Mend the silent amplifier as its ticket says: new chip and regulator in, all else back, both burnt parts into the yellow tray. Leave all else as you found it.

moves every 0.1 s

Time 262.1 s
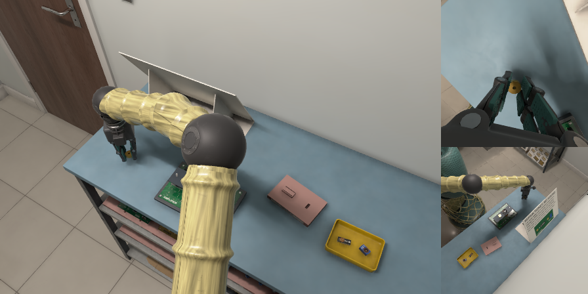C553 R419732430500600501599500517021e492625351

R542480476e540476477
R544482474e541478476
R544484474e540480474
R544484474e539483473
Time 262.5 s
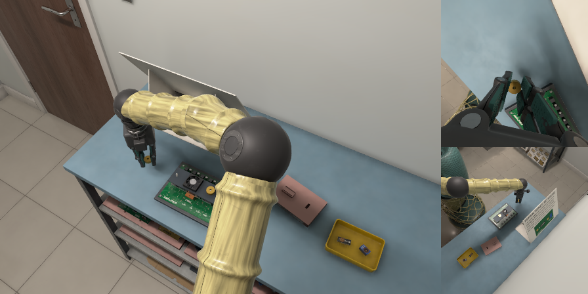C553 R436725420500600501599500517021e509615340

R545484474e540484471
R544485474e538486471
R538489478e532490475
R530493482e525493480
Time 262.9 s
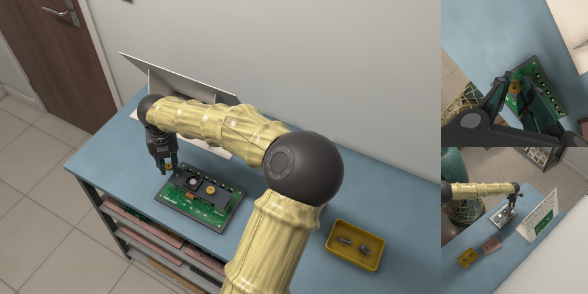C553 R454719408500600501599500517021e526609327

R519498489
R510502495
R504503498
hold
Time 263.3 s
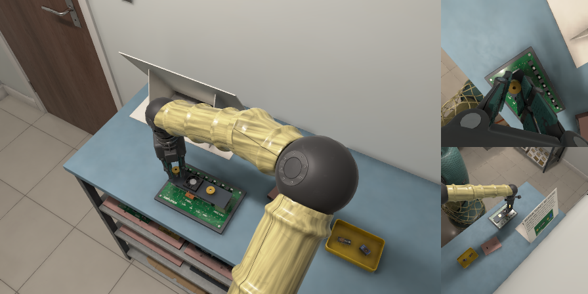C553 R459719405500600500599500517021e530608324

hold
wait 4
R499500500
R499502500
R499504500500501500500
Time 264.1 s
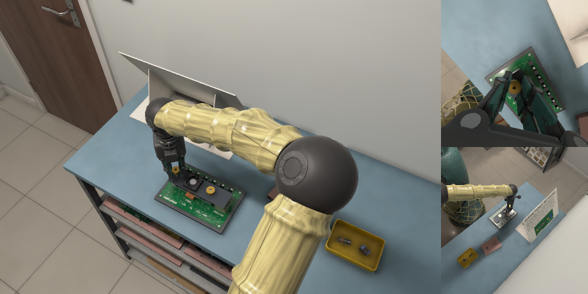C553 R459720405500600500599500517021e530608324

R500505499500504500500
R500505499500509500500
R500504500500514500500
R499503500500517500500e492495499
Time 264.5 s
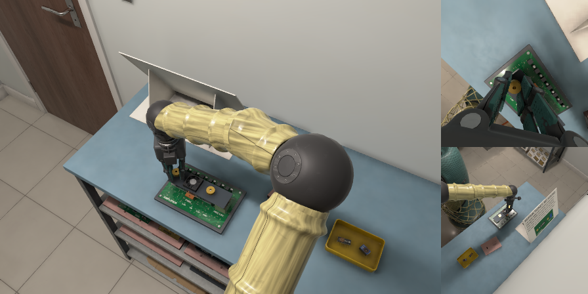C553 R459722405500600500600500504021e527607324

R499504500500518500500
R500503500500519500500
R500503500501519500500e490493499
R499499500500496500500
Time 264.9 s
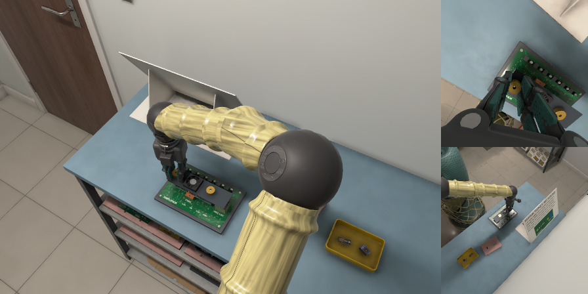C553 R459723405500600500597500476021e523604324

hold
hold
R500499500500500500500
hold
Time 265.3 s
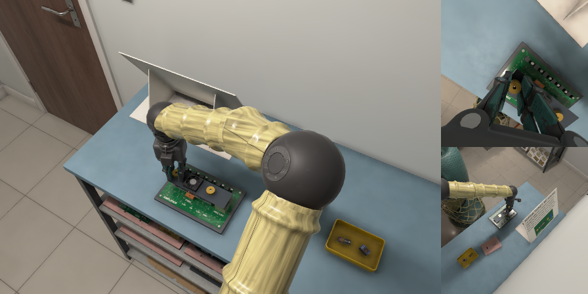C553 R459723405500600500599500486021e525605324

hold
R499500500500521500500
R499500499500542500500e473481493
R499500499500550499500
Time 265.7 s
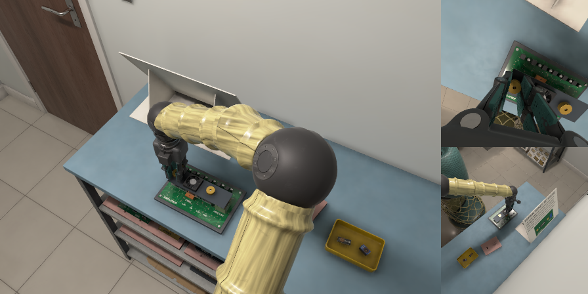C553 R459723405499600500590501456021e520601323

R499500499500550499500e465480492
R499500499500550499500
R499500499500550499500e460482493
R499500499500549498500
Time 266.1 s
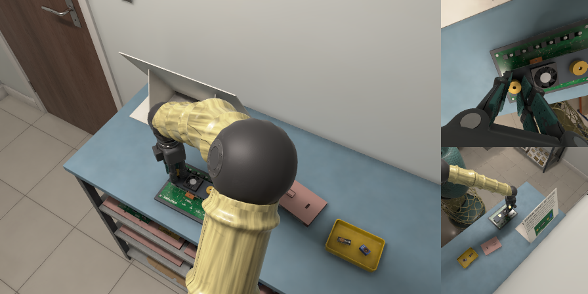C553 R459723405499600500536500407021e504593320

R500500499500550498500e457485493
R500500500500550499500
R500500500500550499500
R500500500500550499500e455492494
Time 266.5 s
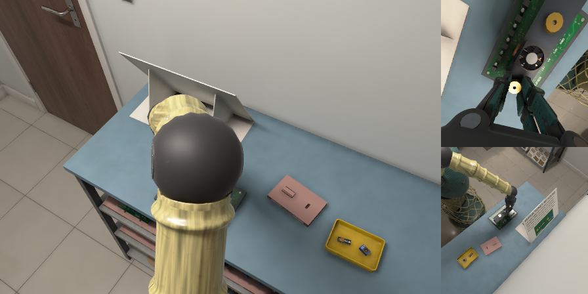C553 R459723405499600500462500408021e486587317

R499500500500546499500
R500500500500528499500
R500500500500510499500
hold
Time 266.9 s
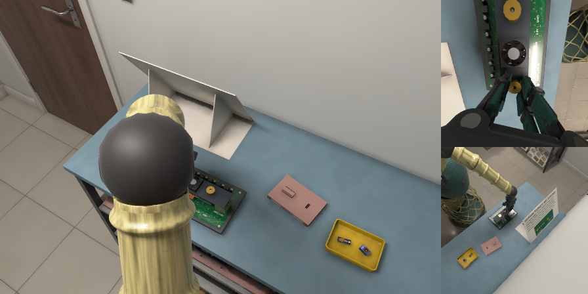C553 R459723405500600500426500433021e474586316

hold
R500500500500491500510
R500500500500480500508e519502503
R500500499500464500500
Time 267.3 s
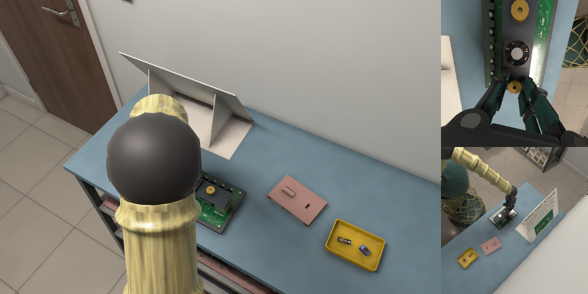C553 R459723405500600500436500423029e478586316

R500500499500451500500e543508507
R499500500500445500500
R500500501499444501500e548514509
R500500500499444501500e548517509
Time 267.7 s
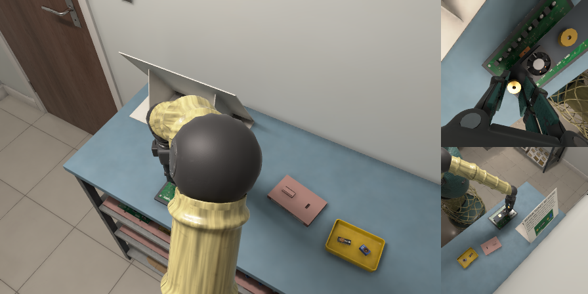C553 R459723405500600500499500400029e497590319

R500500500500444500500e546519509
R500500500500444500500
R499500500500444501500e541523509
R499500500499444501500
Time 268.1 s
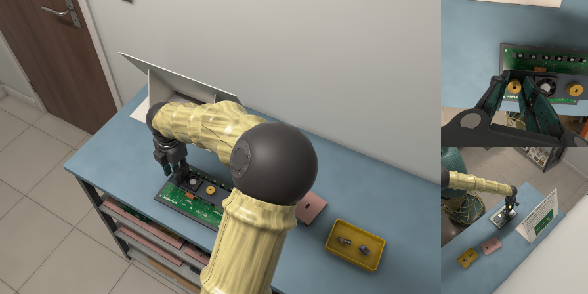C553 R459723405500600500581500441029e516599322

R500500500499444500500e536526509
R500500500500444500500
R500500500500444501500e531526508
R500500500500444501500
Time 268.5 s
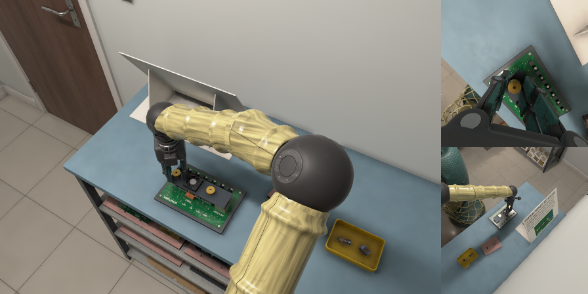C553 R459723405500600500598500522029e531610325

R500500500500444500500e525526508
R499500499500444500500
R499500500499445500500e520525507
R499500500499445500500
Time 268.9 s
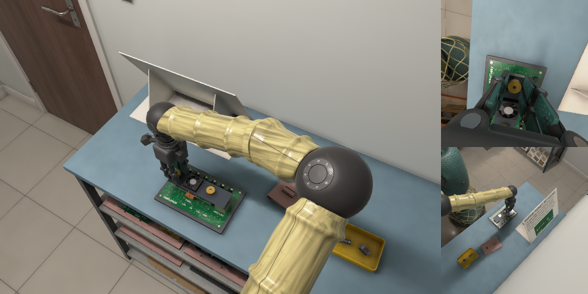C553 R459723405500600500548500588029e540621328

R500500500500446501500e516523506
R500500500500447501500
R500500500500447500500e513522505
R499500500500446500500
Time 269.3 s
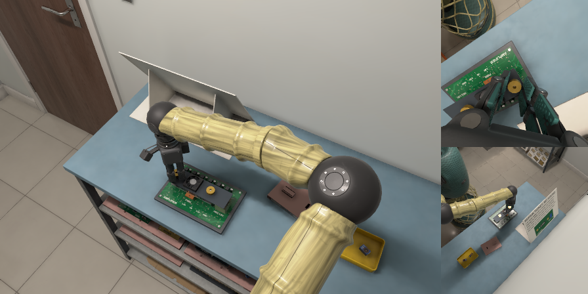C553 R459723405500600500479500598029e547630330

R499500500499446500500e511520505
R499499500499447500500
R500500500500447500500e509519504
R500500499500447500500
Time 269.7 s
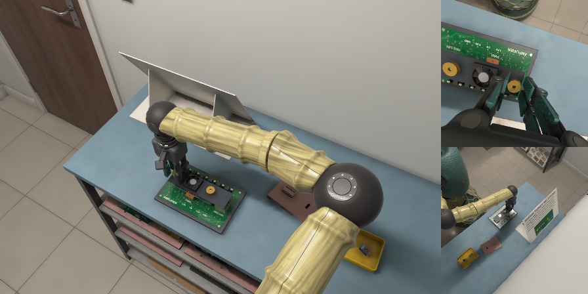C553 R459723405500600500415500552029e551639332

R500500500500447501500e508518503
R499499500500447501500
R499501500499448500500e506516504
R500500500500457500500
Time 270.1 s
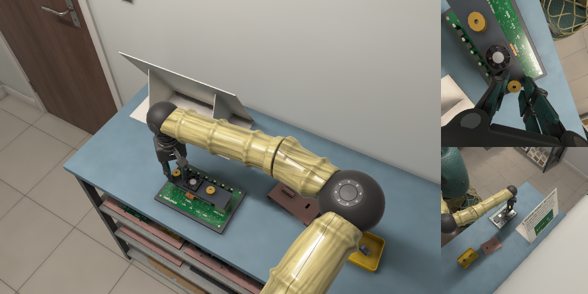C553 R459723405500600500406500465029e554646334

R500500500500477500500
hold
hold
hold
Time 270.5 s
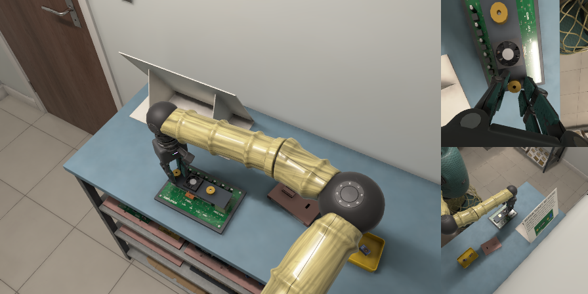C553 R459723405500600500415500447029e554647334

R500500500500502500490
R500500500500507500500
R499500500500525500500e499496499
R499500500500543500500
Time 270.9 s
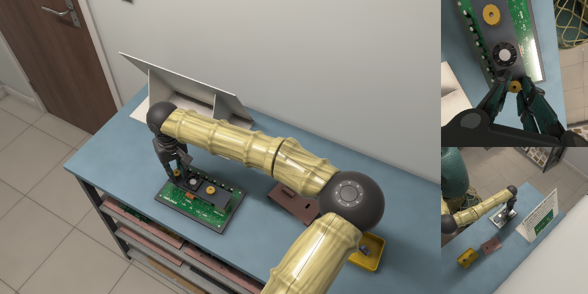C553 R459723405500600500407500462021e554646334

R499500500500550500500e495486497
R499500500500552500500
R499500500500553499500e493485497
R499500500500552499500
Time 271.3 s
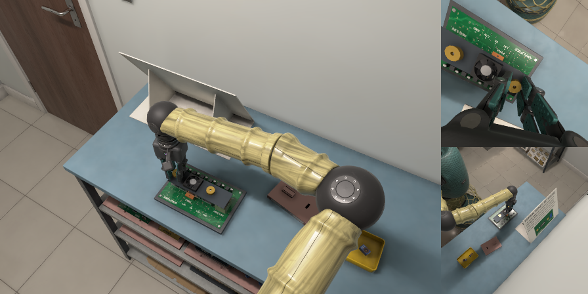C553 R459723405499600500404500529021e551639332

R499500500501551500500e492483496
R499500500501552500500
R499500500500552499500e490482496
R499500500500554499500
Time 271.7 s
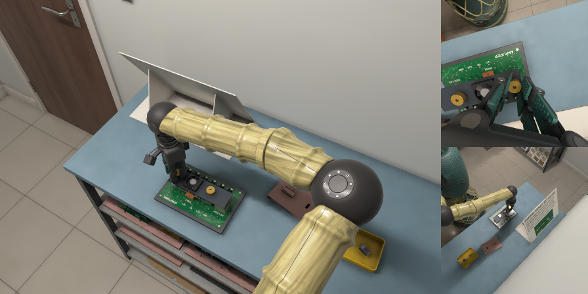C553 R459723405500600500462500592021e547632331

R499500500500554500500e488480495
R499501500500555500500e487480495
R499501500500555499500e485479495
R499501500500555499500
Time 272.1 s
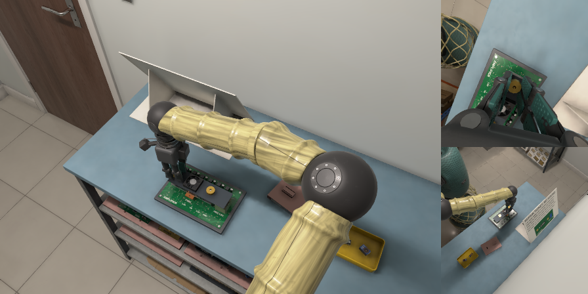C553 R459723405499600500542501591021e542623329

R499501500500555499500e481476494
R499501500500555499500
R499501500500556499500e476475493
R499501500500557499500
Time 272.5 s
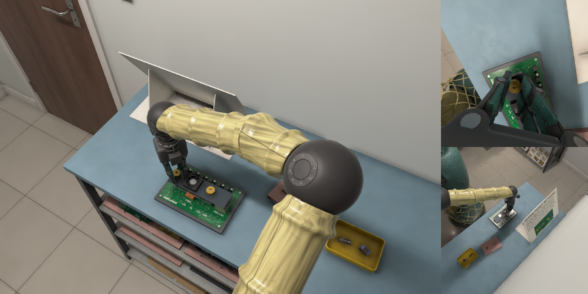C553 R459723405500600499596501529021e532612326

R499501500500557499500e471474492
R499501499500557499500e469475492
R499501499500558499500e465475492
R499501499500557499500
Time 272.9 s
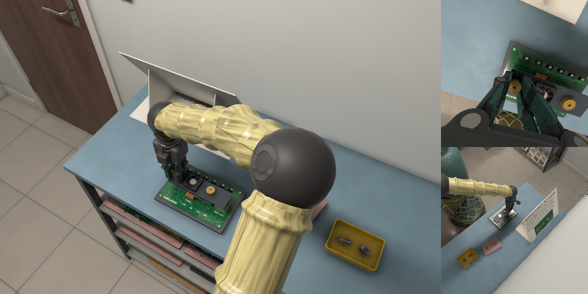C553 R459723405499600499590500455021e519601323

R499501499500557499500e458476491
R499501499500557499500e457479492
R500501499500558499500e454481492
R500501499500557498500e452483492
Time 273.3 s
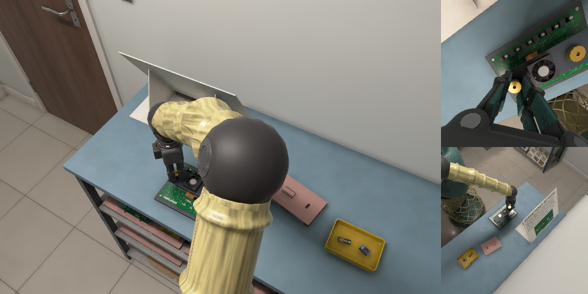C553 R459723405499600500513500401021e501591319

R500501499500557498500
R500500499500557499500e449488492
R500500500500554499500
R500500500500535499500
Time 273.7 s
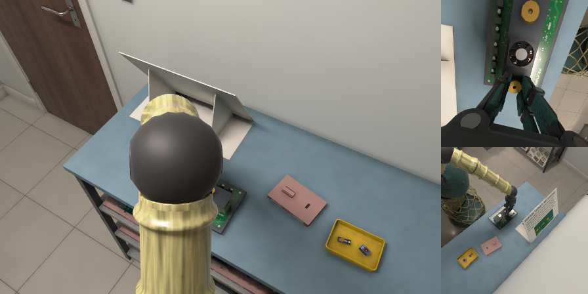C553 R459723405499600500434499425021e480586316

R500500500500514499500
hold
hold
R500500500500500500500
